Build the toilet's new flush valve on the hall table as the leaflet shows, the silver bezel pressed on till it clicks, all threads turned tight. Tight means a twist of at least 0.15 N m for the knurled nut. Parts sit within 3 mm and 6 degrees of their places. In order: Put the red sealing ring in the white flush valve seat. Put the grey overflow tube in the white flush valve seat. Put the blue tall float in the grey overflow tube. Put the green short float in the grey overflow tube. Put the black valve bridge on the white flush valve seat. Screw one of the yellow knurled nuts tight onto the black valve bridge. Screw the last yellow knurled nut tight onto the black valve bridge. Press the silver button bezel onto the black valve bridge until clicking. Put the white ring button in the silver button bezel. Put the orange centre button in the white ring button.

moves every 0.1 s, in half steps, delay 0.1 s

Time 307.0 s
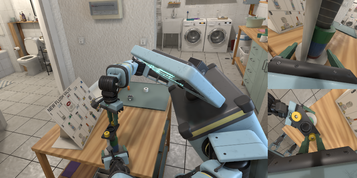C529 R466647423499600500434499575023e500596492 L463683417475529592597500526100e498639297

R500502500498612496500
R500502500498610496500
R500502500499610497500
R499502497498610499500e512474496
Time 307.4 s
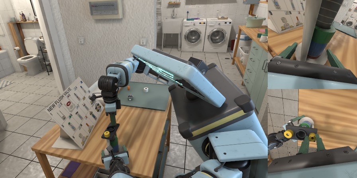C529 R466647423500600500511500599023e502592491 L463683417475529592597500526100e498639297

R501502498498610499500
R501502498500610500500
R501502498501610498500
R499502497499608497500
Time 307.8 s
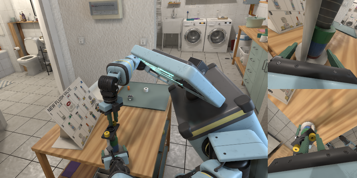C529 R466647423500600500581500559023e505586489 L463683417475529592597500526100e498639297

R501502498499600497500
R501502498499564497500
Re504490493
hold
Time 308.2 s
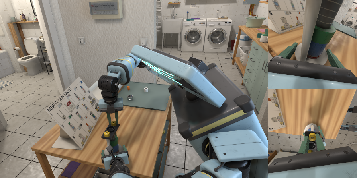C529 R466647423500600500600500504023e507582488 L463683417475529592597500526100e498639297

hold
R500500500500500500500
hold
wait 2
R498500499500500500513
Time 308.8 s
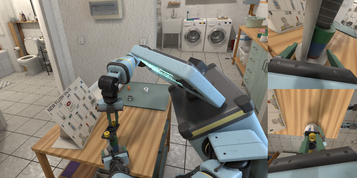C529 R466647423500600500600500503023e507582488 L463683417475529592597500526100e498639297

hold
hold
hold
R499500502500498500500
R500500500500468500500
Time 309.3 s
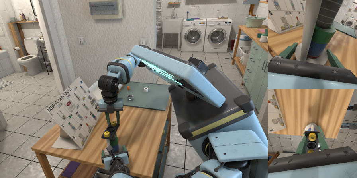C529 R466647423500600500600500503036e507582488 L463683417475529592597500526100e498639297

R500500500500428500500
R498500499500404500500
R498496499500398500500
R499496502500396500500
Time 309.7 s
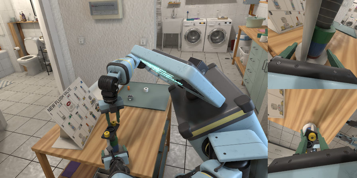C529 R466646423500600500584500555036e504587489 L463683417475529592597500526100e498639297

R499498502499398502500e491518506
R500500500499398502500
R500500500501396503500
R498502499500396500500
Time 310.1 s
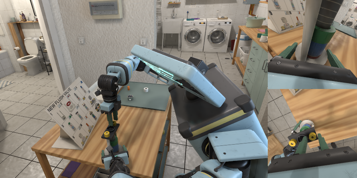C529 R466646423500600500521500598036e502592491 L463683417475529592597500526100e498639297

R498500499500398500500
R500500500499398502500e493516500
R499500502499398502500
R499500502499398502500
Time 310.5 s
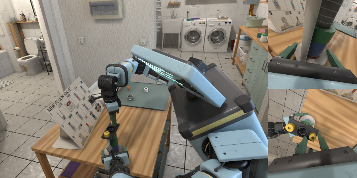C529 R466646423500600500447500585036e500596492 L463683417475529592596500526100e498639297

R499500502500398500500
R500502500502398501500e494514499
R498502499501396503500
R498500499499396502500
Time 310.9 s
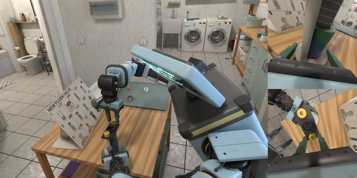C529 R466646423500600500403500523036e499600492 L463683417475529592596500526100e498639297

R499500502500398500500
R500500500500398500500e496514500
R500500500500398500500
R498500499500398500500
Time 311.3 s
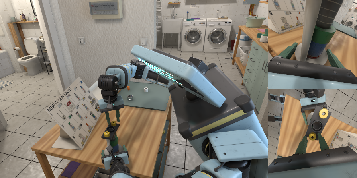C529 R466646423500600500414500449036e498604492 L463683417475529592596500526100e498639297

R498502499499396502500e497508498
R500502500499396502500
R499502502499398502500
R499504502502398501500
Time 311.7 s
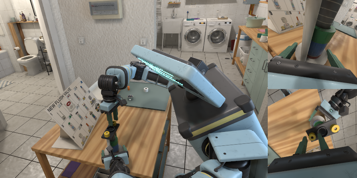C529 R466646423500600500475500403036e497607492 L463683417475529592596500526100e498639297

R499504502502398501500
R498504499500398500500
R498504499499398502500e499508502
R500502500499428502500
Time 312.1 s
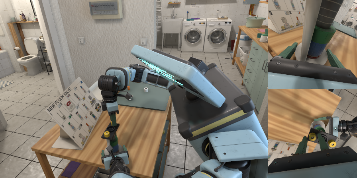C529 R466646423500600500549500413036e496610491 L463683417475529592596500526100e498639297

R500500500500470500500
hold
hold
R499502502500546500477
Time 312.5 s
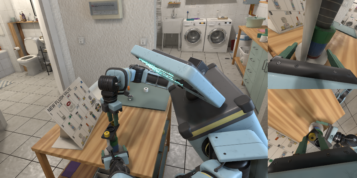C529 R466647423500600500568500427036e496610491 L463683417475529592596500526100e498639297

R499502502501592498500
R500500500501610498500
R500500500501610498500
R500500500501610498500e504482500
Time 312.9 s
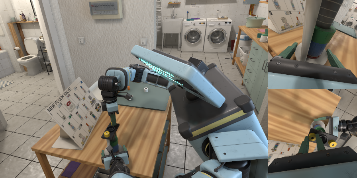C529 R466647423500600500510500401023e496608492 L463683417475529592596500526100e498639297

R500500500501612498500
R500500500501612498500
R500500500501610498500
R500500500501610498500e506480499
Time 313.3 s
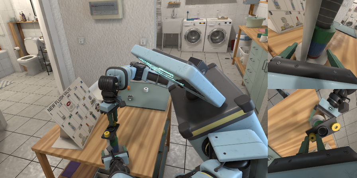C529 R466647423500600500433500426023e497605492 L463683417475529592597500526100e498639297

R500500500499610497500
R500500500499610497500
R500500500499610497500
R500500500500612496500e507478497
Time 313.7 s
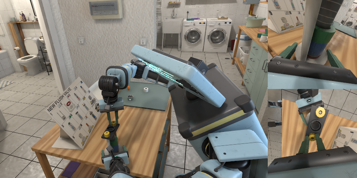C529 R466647423499600500400499499023e499602492 L463683417475529592597500526100e498639297

R500500500500610496500
R500500500499610497500
R500500500499610497500
R498500499499610497500
